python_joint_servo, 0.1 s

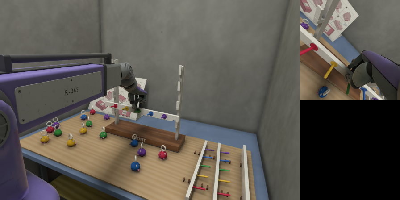R joints -14 88 108 -15 -53 13, 732 143 192, 1 -12 -99, 100 7 0, 6, tips 14 36 122, 24 57 122, 5 57 122, -8 28 64, -17 31 56. Torso joints 695. Base. Camera 3 -328 515, 84 46 -30, 49 -87 4
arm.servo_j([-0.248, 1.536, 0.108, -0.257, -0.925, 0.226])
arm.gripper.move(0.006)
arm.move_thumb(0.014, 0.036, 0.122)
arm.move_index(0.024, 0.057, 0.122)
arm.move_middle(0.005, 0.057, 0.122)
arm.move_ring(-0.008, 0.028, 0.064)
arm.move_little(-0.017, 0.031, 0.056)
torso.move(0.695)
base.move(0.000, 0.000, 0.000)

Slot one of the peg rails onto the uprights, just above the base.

arm.servo_j([-0.245, 1.536, 0.113, -0.253, -0.923, 0.221])
arm.gripper.move(0.000)
arm.move_thumb(0.017, 0.065, 0.107)
arm.move_index(0.021, 0.043, 0.117)
arm.move_middle(0.005, 0.044, 0.115)
arm.move_ring(-0.008, 0.029, 0.064)
arm.move_little(-0.016, 0.031, 0.057)
